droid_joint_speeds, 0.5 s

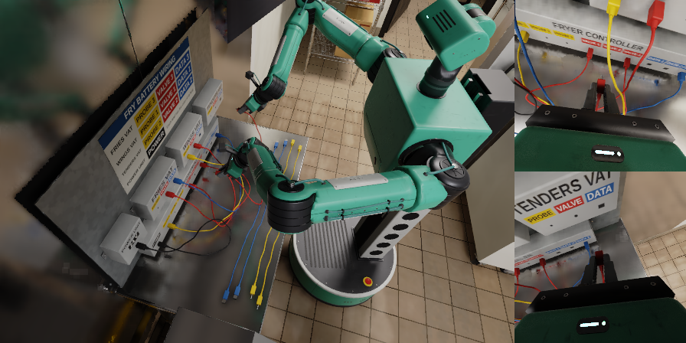R joints 107 47 -124 122 -131 75 -69, 593 -274 205, 56 -27 -78, -44 -90 0, 14. L joints 96 18 -120 100 47 -54 93, 659 12 136, 59 -13 -80, -20 -98 1, 14. Torso joints 641. Base. Camera 558 693 1043, -3 -61 -79, -100 -2 5

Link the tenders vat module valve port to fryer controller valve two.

[0.02, -0.02, 0.00, -0.29, 0.07, -0.37, -0.48, 1.00, -0.20, -0.21, -0.06, -0.55, 0.05, 0.34, -0.27, 1.00, 0.001, 0.000, 0.000, 0.000]
